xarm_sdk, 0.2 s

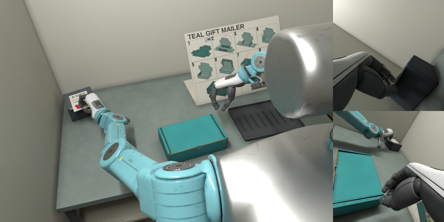R 565 41 966, -18 18 -97, 51 86 7, 9, tips 15 35 124, 21 58 125, 4 59 125. L 699 557 931, 51 64 -58, -60 -22 -77, 6, tips 15 -35 125, 21 -57 126, 4 -56 126. Base. Camera -204 261 1666, 74 -2 -67, -10 -99 -7
right.set_servo_cartesian([564.7, 41.5, 965.9, 176.0, -14.2, 150.0])
right.set_gripper_position(76)
right.move_thumb(15.1, 35.1, 124.4)
right.move_index(21.3, 58.4, 125.2)
right.move_middle(4.1, 58.8, 125.3)
left.set_servo_cartesian([698.9, 557.1, 930.6, -127.1, 15.8, -50.2])
left.set_gripper_position(53)
left.move_thumb(14.7, -35.2, 124.8)
left.move_index(20.9, -56.5, 126.4)
left.move_middle(4.2, -55.8, 125.9)
base.move(0.0, 0.0, 0.0)

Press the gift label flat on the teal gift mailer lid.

right.set_servo_cartesian([564.9, 41.5, 965.9, 176.1, -14.2, 150.0])
right.set_gripper_position(74)
right.move_thumb(15.3, 35.1, 124.1)
right.move_index(20.7, 57.9, 125.7)
right.move_middle(4.0, 58.8, 125.4)
left.set_servo_cartesian([698.9, 557.4, 930.5, -127.1, 15.8, -50.2])
left.set_gripper_position(0)
left.move_thumb(14.7, -41.2, 123.8)
left.move_index(20.9, -54.5, 125.4)
left.move_middle(4.2, -50.8, 124.9)
base.move(0.1, -0.1, 0.0)
